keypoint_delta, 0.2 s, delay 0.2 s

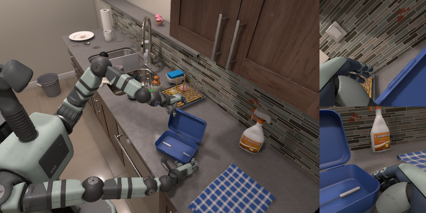R 135 875 591, 7 52 85, 99 -15 1, 79, tips 12 -6 104, 18 85 105, 3 85 105, -10 86 102. L 113 698 792, 37 92 11, -65 34 -68, 81, tips 13 9 104, 18 -89 104, 3 -86 105, -11 -84 103. Camera 899, 0 65 76, 100 -1 0

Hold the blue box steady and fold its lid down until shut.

R499500501508498500492500500t500505500i500495500m500495500r500495500 L501511501502498504497501497t500496501i500505501m500505500r500501499
